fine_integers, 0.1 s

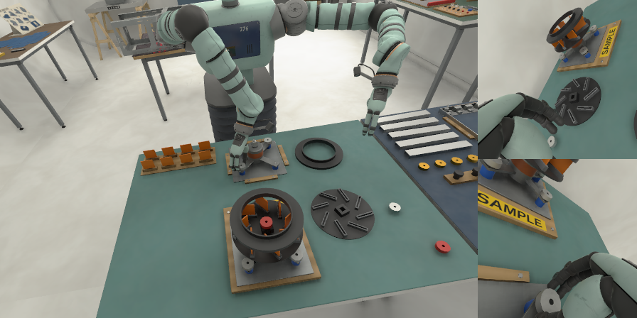R 473 -60 45, -1 0 -100, 73 -68 0, 27, tips 13 20 105, 20 59 105, 5 59 105. L 531 332 172, 0 0 -100, -86 51 0, 48, tips 12 -9 104, 20 -69 105, 5 -69 106. Base. Camera 1098 -89 644, -74 3 -67, 13 99 -10
47292,-5986,4512,28767,12596,-103,2657,1312,1983,10483,2010,5905,10519,504,5894,10511,53117,33205,17245,15569,-27236,-30,4752,1241,-901,10433,2031,-6903,10546,496,-6924,10571,0,0,0

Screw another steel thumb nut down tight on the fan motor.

47294,-5883,4567,28979,12090,-124,2070,1212,1983,10483,2011,5405,10519,504,5394,10511,53102,33243,17207,15568,-27234,-32,4782,1248,-911,10435,1993,-6949,10542,493,-6971,10565,-1,8,3
